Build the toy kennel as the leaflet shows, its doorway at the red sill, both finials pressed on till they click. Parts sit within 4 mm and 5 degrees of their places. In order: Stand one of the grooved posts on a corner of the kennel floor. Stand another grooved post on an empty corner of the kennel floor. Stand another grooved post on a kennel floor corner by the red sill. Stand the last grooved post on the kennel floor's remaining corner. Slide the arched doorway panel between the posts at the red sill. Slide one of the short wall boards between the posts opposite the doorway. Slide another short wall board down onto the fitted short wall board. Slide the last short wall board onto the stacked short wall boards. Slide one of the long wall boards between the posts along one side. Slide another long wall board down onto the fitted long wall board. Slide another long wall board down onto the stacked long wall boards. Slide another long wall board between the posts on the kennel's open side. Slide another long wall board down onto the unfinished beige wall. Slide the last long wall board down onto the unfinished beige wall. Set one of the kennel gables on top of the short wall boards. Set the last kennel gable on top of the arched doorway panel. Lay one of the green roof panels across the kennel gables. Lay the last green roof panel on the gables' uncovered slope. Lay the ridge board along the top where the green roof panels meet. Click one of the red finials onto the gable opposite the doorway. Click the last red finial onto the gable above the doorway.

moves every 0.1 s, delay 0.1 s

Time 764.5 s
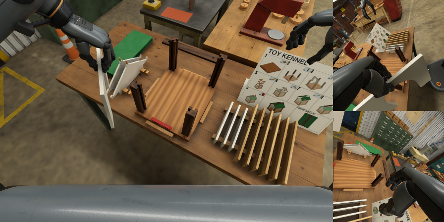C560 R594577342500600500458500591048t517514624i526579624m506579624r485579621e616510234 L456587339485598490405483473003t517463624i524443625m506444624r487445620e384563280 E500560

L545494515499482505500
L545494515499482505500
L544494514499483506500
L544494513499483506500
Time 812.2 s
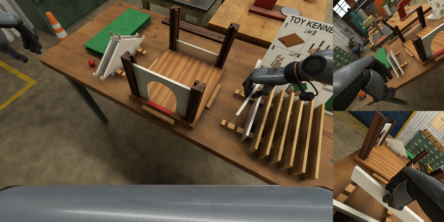C560 R578618342501600503421499562003t517536623i524556625m506555624r487553621e626536251 L405577340500600500458500409022t517473624i525434625m506434624r486434621e373567240 E500560

R492455532504518501500
R492455532504518500500
R492454532504518500500e499505513
R492454533505518501500e498506517
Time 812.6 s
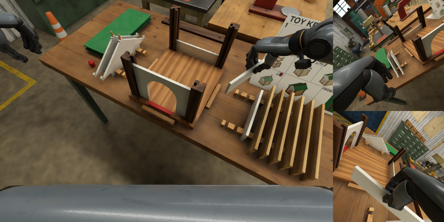C560 R575599357502600508440495580003t517536623i524556625m506555624r487553621e626537255 L405577340500600500458500409022t517473624i525434625m506434624r486434621e373567240 E500560

R492455533505518501500
R491456533504518501500
R490459535504518500500
R486465538505519500500
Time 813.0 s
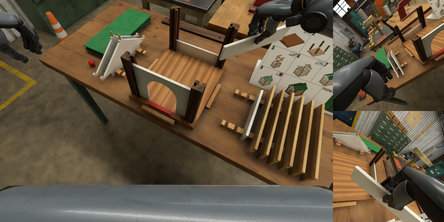C560 R571579371504599514463489592003t517536623i524556625m506555624r487553621e623543267 L405577340500600500458500409022t517473624i525434625m506434624r486434621e373567240 E500560

R481476542505519500500
R477486547504519500500
R473495549504518500500
R471499549505518500500
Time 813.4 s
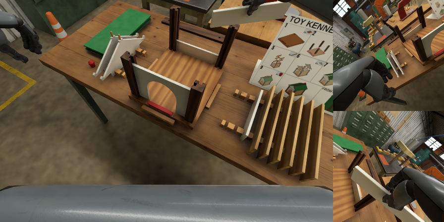C560 R563570390508598518491483598003t517536623i524556625m506555624r487553621e611551289 L404577340500600500458500409022t517473624i525434625m506434624r486434621e373567240 E500560

R471501549505518500500
R472501549505518500500e448501543
R470502544505517500500e447496536
R468502536505518500500
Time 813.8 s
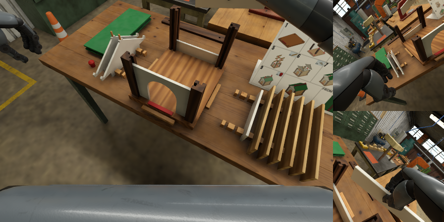C560 R551570411513597521517477596003t517536623i524556625m506555624r487553621e589552307 L405577340500600500458500409022t517473624i525434625m506434624r486434621e373567240 E500560

R467504518504517500500
R468509496504514500500
R476515487503510500500
R489520490t507541477m500490495
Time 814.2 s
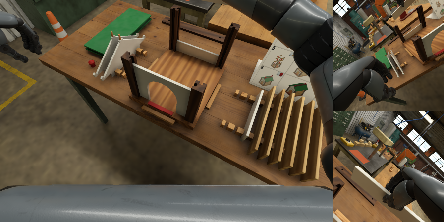C560 R537572416518596523538471588003t517536623i524556625m506555624r487553621e575554313 L405577340500600500458500409022t517473624i525434625m506434624r486434621e374567240 E500560

R498517496500502500500
R500510500
hold
hold
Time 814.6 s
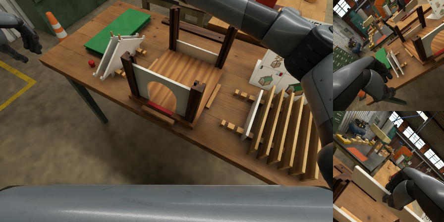C560 R535578414519595523541471586003t517536623i524556625m506555624r487553621e574556313 L404577340500600500458500409022t517473624i525434625m506434624r486434621e373567240 E500560

hold
hold
R501501500501499500500
R501503500501498500500
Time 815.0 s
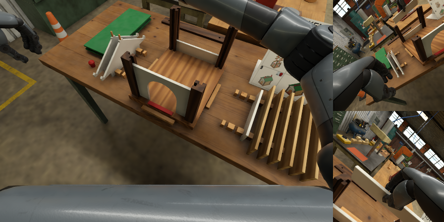C560 R535578415519595523541471586003t517536623i524556625m506555624r487553621e575556313 L405577340500600500458500409022t517473624i525434625m506434624r486434621e373567240 E500560

R500504499501498499500
R500503499501498499500
R500503499501498500500
R500503500
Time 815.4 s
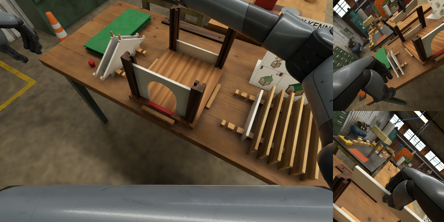C560 R535579414519595526538469587003t517536623i524556625m506555624r487553621e577557312 L405577340500600500458500409022t517473624i525434625m506434624r486434621e373567240 E500560

R500504500501499499500
R500505500
R500504500499499499500
R499502499499498500500
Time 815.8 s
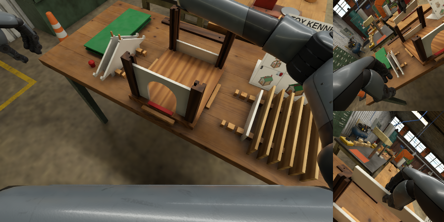C560 R535581414519594527536468588003t517536623i524556625m506555624r487553621e577558312 L405577340500600500458500409022t517473624i525434625m506434624r486434621e373567240 E500560

R498502499500498501500
R498503499501498501500
R499503500501499502500
R500503500502500503500
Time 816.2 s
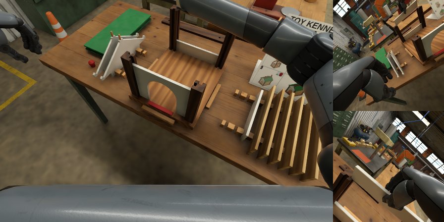C560 R534582414517595527534468588003t518536623i524556625m506555624r487553621e578559311 L405577340500600500458500409022t517473624i525434625m506434624r486434621e373567240 E500560

R500503500502500503500
R500502499501500502500
R500501499500501501500
R500501498500502501500t505541478m500491496
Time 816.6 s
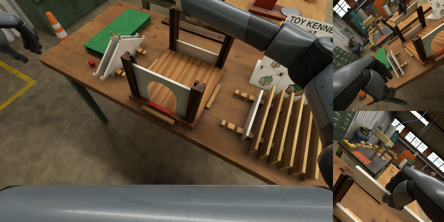C560 R534583414514595529536468588003t518536623i524556625m506555624r487553621e579560311 L405577340500600500458500409022t517473624i525434625m506434624r486434621e373567240 E500560

R499500498500502501500
R500500499498502502500
R503500502493501504500
R505501506489500506500
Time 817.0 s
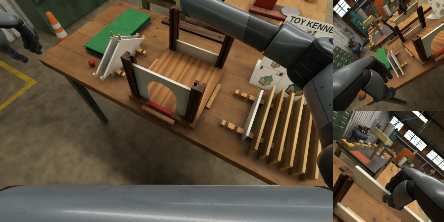C560 R534584414513596526539471587003t517536623i524556625m506555625r487553621e578560311 L405577340500600500458500409022t517473624i525434625m506434624r486434621e373567240 E500560

R505502508488500507500e490489505
R504504507488500507500
hold
R501500501498500501500
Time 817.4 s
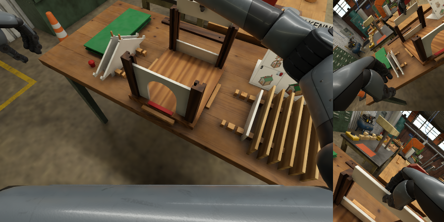C560 R536585416503600509541490591003t517536623i524556625m506555625r487553621e573556313 L405577340500600500458500409022t517473624i525434625m506434624r486434621e373567240 E500560

hold
hold
R501501500498500501500
R501503501496500502500
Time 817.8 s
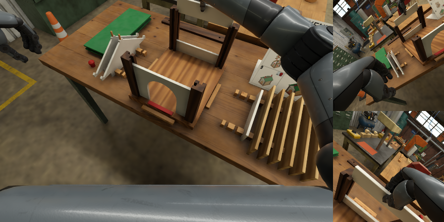C560 R536585416503600508541491591003t517536623i524556625m506555625r487553621e573556313 L405577340500600500458500409022t517473624i525434625m506434624r486434621e373567240 E500560

R501506502496500502500
R501510502497500502500
R501520501
R501529500
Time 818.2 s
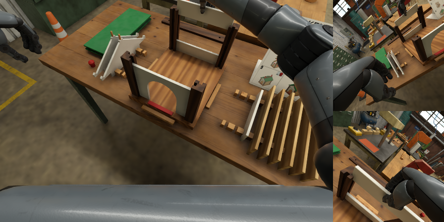C560 R537589417500600503541497591003t517536623i524556625m506555625r487553621e571557314 L405577340500600500458500409022t517473624i525434625m506434624r486434621e373567240 E500560

R501536500
R500538500
R500538500
R500536500
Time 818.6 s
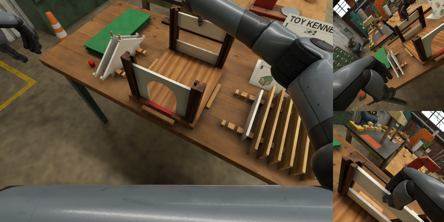C560 R537605417500600503541497591003t517536623i524556625m506555625r487553621e570565312 L405577340500600500458500409022t517473624i525434625m506434624r486434621e373567240 E500560

R500532499e497511498
R501526499e499507498
R500517500
R500512500
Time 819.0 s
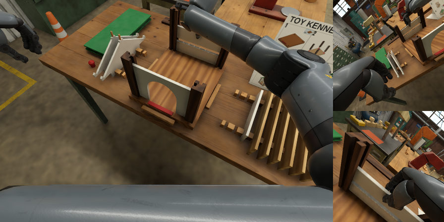C560 R537618417500600503541497591003t517536623i524556625m506555625r487553621e569569311 L405577340500600500458500409022t517473624i525434625m506434624r486434621e373567240 E500560

hold
hold
R501501500
hold
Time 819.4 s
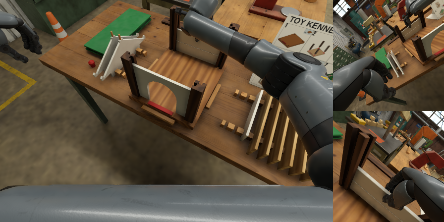C560 R537620417500600503541497591004t517536623i524556625m506555625r487553621e569569311 L405577340500600500458500409022t517473624i525434625m506434624r486434621e373567240 E500560

hold
Rt504531486i498479490m500493497r500493497
Rt501511496i499493497m500498499r500498499
Rt500499500i500501500m500501500r500501500
Rt500499500i500501500m500501500r500501500
Rt500499500i500502500m500502500r500502500
Rt500499500i500502500m500503500r500503500
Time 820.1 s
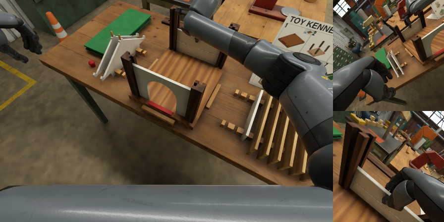C560 R537620417500600503541497591008t517533624i524558625m506557625r487555621e569569311 L405577340500600500458500409022t517473624i525434625m506434624r486434621e373567240 E500560

Rt500496500i501506500m500506500r499507500
Rt500492500i501508500m500508500r499509500
Rt500494500r499509500
Rt500498500i500503500
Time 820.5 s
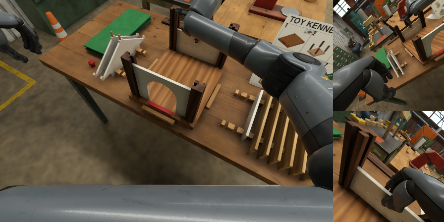C560 R537620417500600503541497591022t517527624i525566625m506565625r486564621e569569311 L405577340500600500458500409022t517473624i525434625m506434624r486434621e373567240 E500560

Rr500502500
hold
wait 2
R500487499t500503499i500496499m500499499r500498500
R502473500500499500500t500508498i499493498m500497499
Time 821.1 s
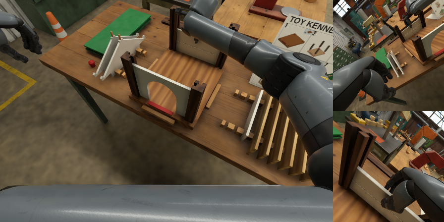C560 R537618417500600503541497591022t517528623i525566625m506565625r486566621e569569311 L405577340500600500458500409022t517473624i525434625m506434624r486434621e373567240 E500560

R508459504499493500500t500503500i500497500m500499500
R515452507498488499500t500508499i500496499m500498500
R519449508499485499500t501514496i499493498m500496499
R522451505499483500500t499497501i500503500m500501500
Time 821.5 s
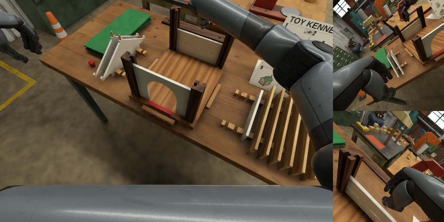C560 R542599419500600501527499596006t518538622i525559623m506562624r486564621e574561312 L405577340500600500458500409022t517473624i525434625m506434624r486434621e373567240 E500560

R525459493498481500500t499492502m500502500e529479494
R528469480498481499500m500502501e540487486
R529483465498482499500e549498476
R530493455498482499500
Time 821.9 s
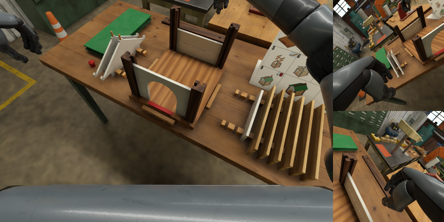C560 R554585412501600499500501600017t516530624i525564624m506564625r486564621e590555306 L405577340500600500458500409022t517473624i525434625m506434624r486434621e373567240 E500560

R529499451498483500500
R528501450498484500500
R527502450497484499500
R527503450497483499500
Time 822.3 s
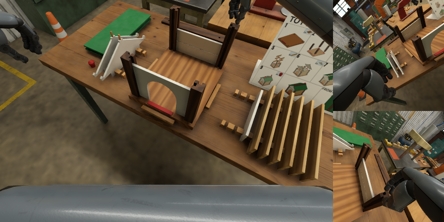C560 R566585391503600498475503597018t516530624i525564624m506564625r486564621e610556289 L404577340500600500458500409022t517473624i525434625m506434624r486434621e373567240 E500560

R525508450497483500500
R523515450497483500500e528485453
R520524452497483499500
R516530455498483499500
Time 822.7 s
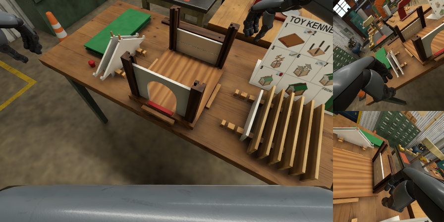C560 R576590370505600496451506587018t516530624i525564624m506564625r486564621e622550270 L404577340500600500458500409022t517473624i525434625m506434624r486434621e373567240 E500560

R512535456497483500500
R511538457497483500500
R510539458498484500500
R510538458498484499500
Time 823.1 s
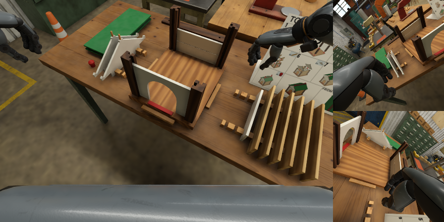C560 R581606352507600496431508572018t516530624i525564624m506564625r486564621e626543255 L405577340500600500458500409022t517473624i525434625m506434624r486434621e373567240 E500560

R511537458498484499500
R510537460498484499500
R509537467498487499500
R508536475498490500500
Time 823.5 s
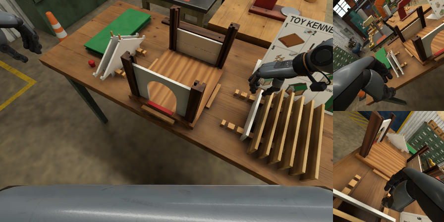C560 R585621335510599495417511555018t516530624i525564624m506564625r486564621e626536248 L405577340500600500458500409022t517473624i525434625m506434624r486434621e373567240 E500560

R506532484499494500500
R503526493
R502515497
R500505499
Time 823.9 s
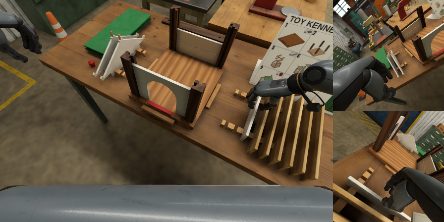C560 R587633330510599495414511550018t516530624i525564624m506564625r486564621e627541248 L404577340500600500458500409022t517473624i525434625m506434624r486434621e373567240 E500560

hold
hold
R501507500
R503514500
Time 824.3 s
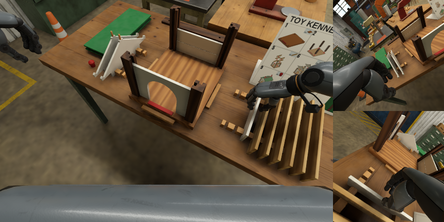C560 R587634330510599495414511550018t516530624i525564624m506564625r486564621e627542248 L405577340500600500458500409022t517473624i525434625m506434624r486434621e373567240 E500560

R503517499
R502516499
R501513499500499500500
R501509499
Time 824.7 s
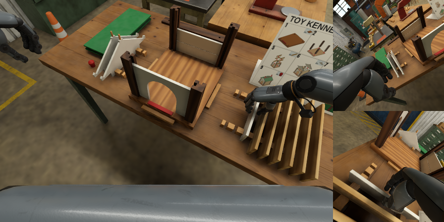C560 R588641330510599495414511550018t516530624i525564624m506564625r486564621e627547248 L404577340500600500458500409022t517473624i525434625m506434624r486434621e373567240 E500560

R500505499500500500500
hold
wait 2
Rt500505500i500496500m500495500r500495500
hold
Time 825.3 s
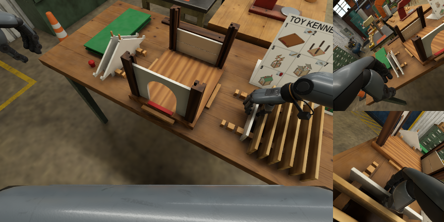C560 R588642330510599495414511550018t516530624i525564624m506564625r486564621e628548248 L405577340500600500458500409022t517473624i525434625m506434624r486434621e373567240 E500560

Rt500505500i500496500m500494500r500494500
Rt500505500i500496500m500494500r500494500
Rt501500500i500496501m500499500r500494500
Ri500496500r500499500
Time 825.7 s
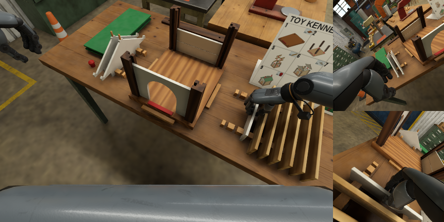C560 R588642330510599495414511550008t516534624i525559625m506558626r487557622e628548248 L405577340500600500458500409022t517473624i525434625m506434624r486434621e373567240 E500560

Rt500500499i499494500m500501499r500500499
Rt501511497i500495498m500496498r500497499
R500500500t503527490i499487494m500491497r500496498
Rt506541480i498479489m500488495r500494498
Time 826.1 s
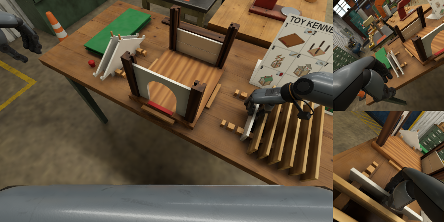C560 R588642330510599495414511550006t517534624i524556625m506557624r487556621e628548248 L405577340500600500458500409022t517473624i525434625m506434624r486434621e373567240 E500560

Rt507543476i498476488m500487494r501493497
Ri498476487
Rm500487493
hold
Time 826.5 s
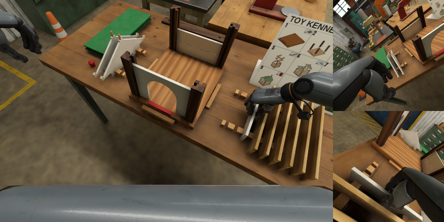C560 R588642330510599495414511549004t516536623i524556625m506556624r487556621e628548248 L405577340500600500458500409022t517473624i525434625m506434624r486434621e373567240 E500560

R501494500
R501484500
R500473501500501500500
R498463503500502500500
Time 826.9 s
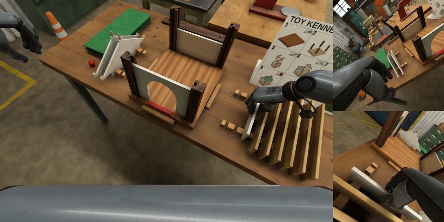C560 R588637330510599495414511549004t516536623i524556625m506556624r487556621e627543248 L404577340500600500458500409022t517473624i525434625m506434624r486434621e373567240 E500560

R497457511501506500500
R494456522502512500500
R492457529503515500500
R491457532504516501500
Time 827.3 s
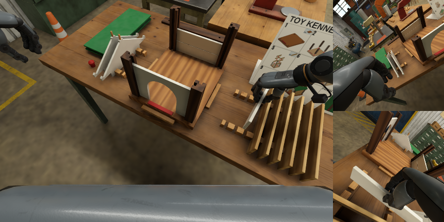C560 R586619337509599496421510560004t517536623i524556625m506556624r487555621e626534248 L405577340500600500458500409022t517473624i525434625m506434624r486434621e373567240 E500560

R492457532504516501500
R492457532504516500500
R491456531504517500500e501510511
R491457531504517501500e500512516
